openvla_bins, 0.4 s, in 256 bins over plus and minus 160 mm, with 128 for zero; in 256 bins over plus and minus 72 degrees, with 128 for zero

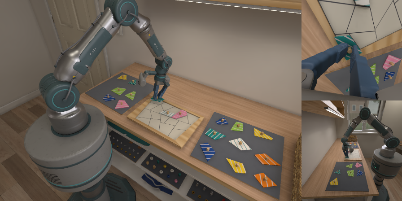R 33 -22 1142, -16 81 57, -94 6 -34, 12. Base. Camera 1580, -1 -78 -62

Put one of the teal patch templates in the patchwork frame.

128 139 136 128 128 128 25 128 128 128
